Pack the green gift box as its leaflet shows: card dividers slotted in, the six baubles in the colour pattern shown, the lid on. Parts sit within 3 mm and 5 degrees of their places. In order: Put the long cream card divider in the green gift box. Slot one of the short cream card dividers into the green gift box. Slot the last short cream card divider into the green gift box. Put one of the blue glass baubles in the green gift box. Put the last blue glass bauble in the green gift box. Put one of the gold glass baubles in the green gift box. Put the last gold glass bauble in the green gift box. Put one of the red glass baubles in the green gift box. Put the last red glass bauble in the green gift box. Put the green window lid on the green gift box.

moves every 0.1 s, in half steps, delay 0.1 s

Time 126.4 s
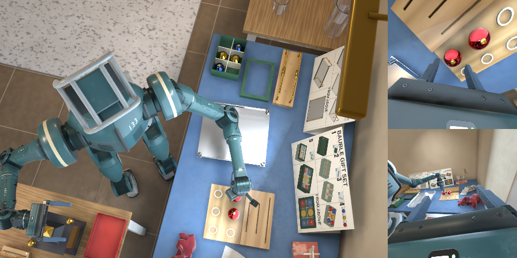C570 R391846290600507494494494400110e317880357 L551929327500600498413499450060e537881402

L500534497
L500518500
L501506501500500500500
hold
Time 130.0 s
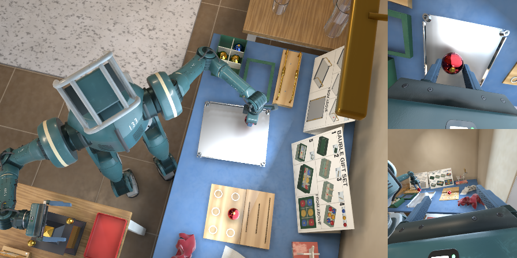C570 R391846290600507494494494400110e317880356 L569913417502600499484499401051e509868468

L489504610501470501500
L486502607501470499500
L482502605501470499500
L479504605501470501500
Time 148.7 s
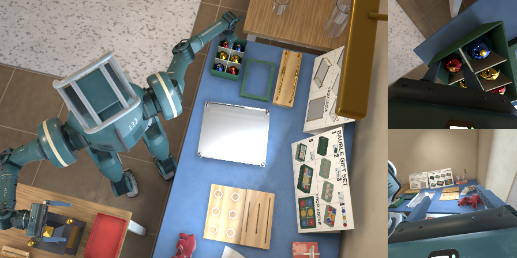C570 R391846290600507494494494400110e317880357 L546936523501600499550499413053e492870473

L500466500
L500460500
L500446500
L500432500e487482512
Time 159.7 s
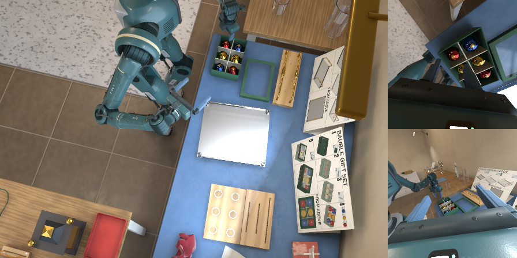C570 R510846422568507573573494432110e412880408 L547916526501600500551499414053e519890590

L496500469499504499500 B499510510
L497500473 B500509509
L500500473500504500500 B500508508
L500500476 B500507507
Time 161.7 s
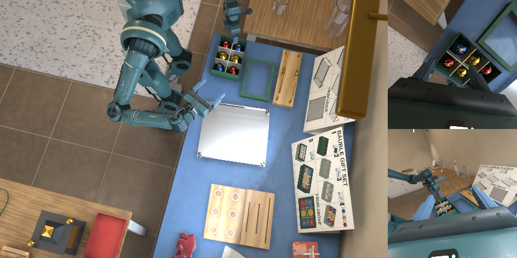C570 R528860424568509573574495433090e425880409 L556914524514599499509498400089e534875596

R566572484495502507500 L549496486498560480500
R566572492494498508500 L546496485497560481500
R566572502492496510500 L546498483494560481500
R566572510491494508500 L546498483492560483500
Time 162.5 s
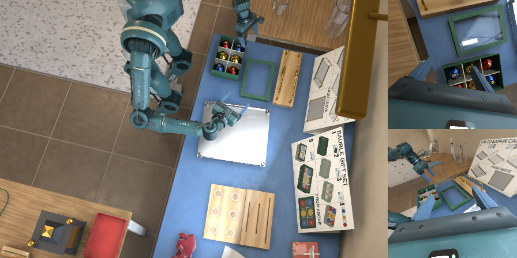C570 R554890426559526576579497439090e447881403 L575914517527592471430498428089e536867603

R560566543479482513500 L539502481482560489500
R558564547477480516500 L538504482482562492500
R557564548471476515500 L538504482482562492500
R555564550467472517500 L536506481481562493500
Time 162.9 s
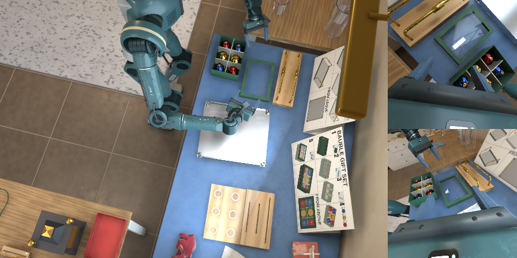C570 R567905435544544579588498452090e467882405 L584915513515585450406498467089e537865605

R550562544461470516500 L536510483480560496500
R544558533458470516500 L532518485482558498500
R531558523465476512500 L523536487485548498500
R520560517475484509500 L515554489487534498500
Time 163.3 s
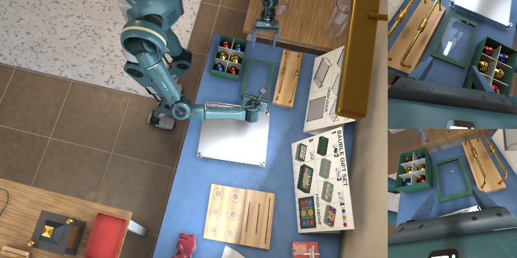C570 R578920444518570569597499475090e494876414 L592919509490576436401499513089e540867593

R511564512 L505564493494518500500
R505560509 L500566494499506499500
R501556507 L500560497
R501544504 L499548499
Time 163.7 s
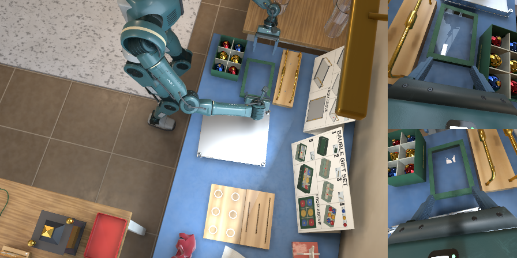C570 R579933446514574566598500479090e499877419 L592932507485574434402500522089e540872583

R501524504 L500526500
R500508500 L500510500
hold
hold
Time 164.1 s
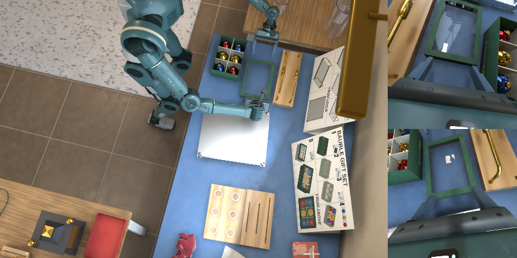C570 R579936446515574566598500478090e499877421 L592936507486574434402500521089e539873581

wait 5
L501498499
hold
L501500499
hold
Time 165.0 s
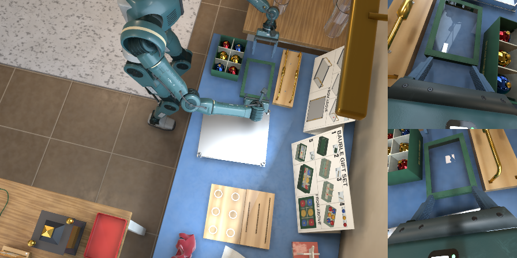C570 R579936446515574565598500478090e499877421 L593936507486574435402500521089e539873581

hold
R495514494499500501500 L500510497
R489530488496502501500 L499522496
R491538490 L499526496
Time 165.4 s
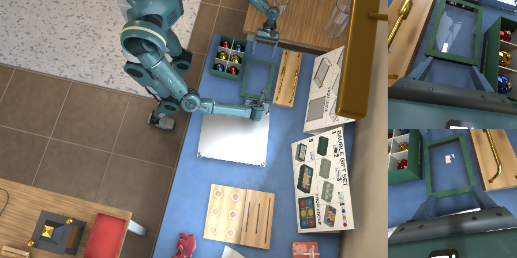C570 R578938446515575565598500478090e499878421 L593937507486574434402500521089e539873579

R496536496 L500524497
R500530503 L500522497
R501526504 L500520497
R501514504 L499510493
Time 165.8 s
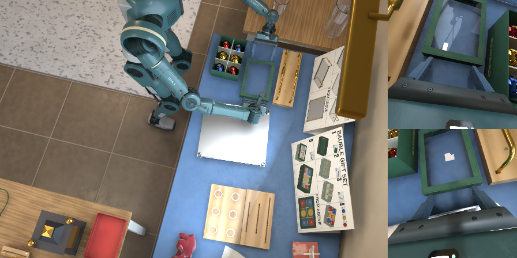C570 R577945445515575564597500478090e500879424 L593943506486574434402500521089e539874574

R501504507 L499502493
R501500507 L499500493
R502500509 L498500491
R502500509 L498500491
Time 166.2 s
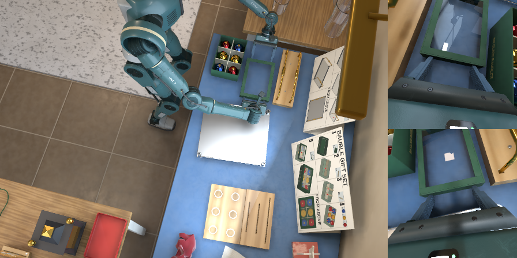C570 R578946446515576564597500477090e500879424 L593943505486574435402500521089e539874573

R502498511 L496498487
R504492513 L496492487
R502484511 L496484487
R501476513e492506497 L496476487
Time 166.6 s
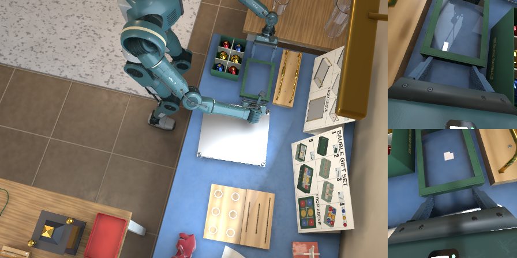C570 R578946446515576563597500477090e500879423 L593943505486575435402500521089e539874574

R501472513 L496472487
R501472513 L495470488
R501474513 L495472488
R501484513 L495482488
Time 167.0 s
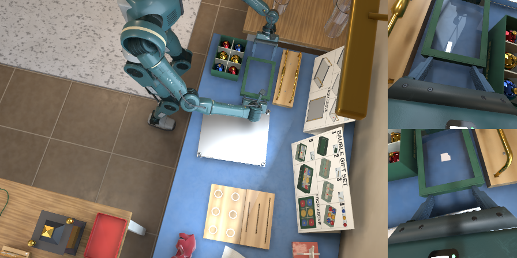C570 R577940446515576563597500477090e498879421 L592938505486575435402500521089e539873579

hold
hold
hold
hold
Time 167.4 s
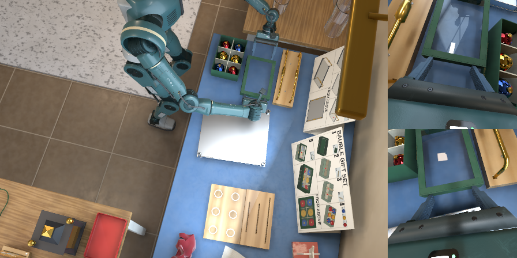C570 R577939446515576563597500477090e497879421 L592936505486575435402500521089e540873579

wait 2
R504508513 L498506489
R504516513 L498516489
R504522513 L496522487
R504522510 L495522488
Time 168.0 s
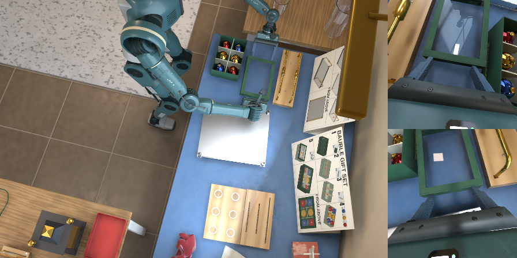C570 R577942446514576563598500478090e499879423 L593939505486575435402500522089e539873576

R504520510 L496520490
R502518509 L499516493
R500518503 L499516499
R500520500 L499518501
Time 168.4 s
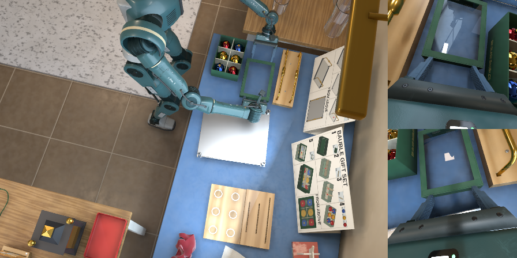C570 R578944446515575564597499478090e500879424 L593941504486574434402500521089e539874574

R499520499 L498520504
R497520497 L500520506503502500500
R500520500 L500520503
R500520506496498501500 L497518497
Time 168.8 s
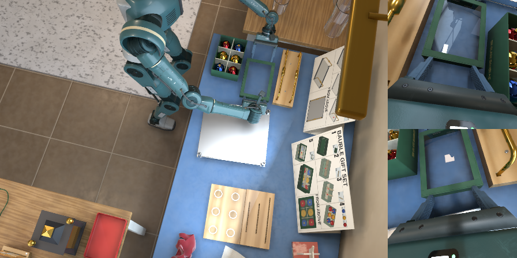C570 R578944446515574565597499478090e501879424 L593942505486573434402501522089e539874573

R500518508 L499502487
R501518513 L499498487
R501518516 L497498484
R500516518 L497498481
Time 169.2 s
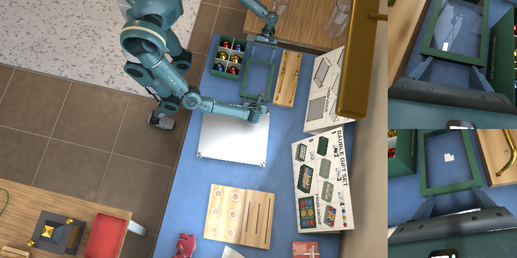C570 R578945446516575564598498478089e500879424 L592944505486575435402500521089e539874572

hold
hold
hold
hold
R500510518 L495492483
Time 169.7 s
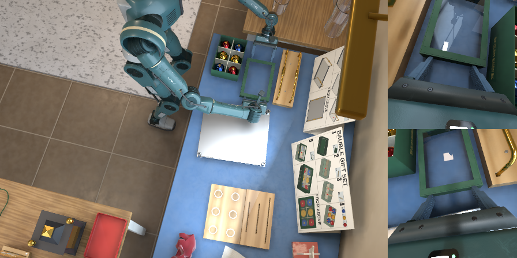C570 R578945446516576563598497478089e500879424 L593944505486575436402500521089e539874572

R499504520 L495486483
R499494520 L497480481
R500484518 L495472483
R502472520 L494466481
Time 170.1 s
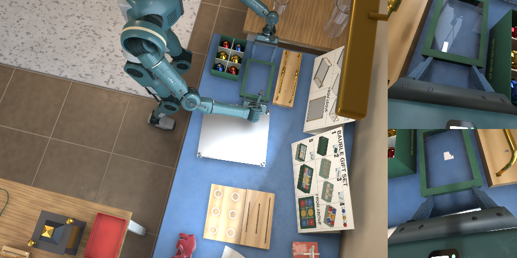C570 R578943447515576563598499478090e499879423 L592940503485575435402500522089e539874575

R500472508 L497470494
R499482499 L501480501
R499494499
hold
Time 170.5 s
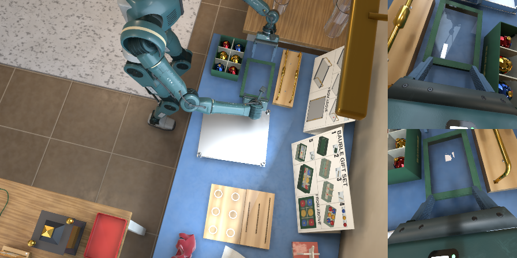C570 R578939448514576564598499479090e498879422 L592936502485574435402500522089e540873577

R500500500 L500500500
hold
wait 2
R500496500501512510460 L500498500502490509460
R500494500505524520460 L499494499506478519460
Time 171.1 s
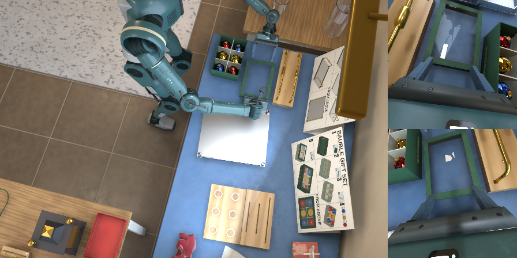C570 R578939449514576564597502475089e498879421 L592936502485574435402498519089e540873577

R499492501507534529460 L500490497509466527460
R500490503508540536465 L500490497510458534464
R501490501508544539500 L500490497509456537500
R501490501508546539500 L499492499509454537500
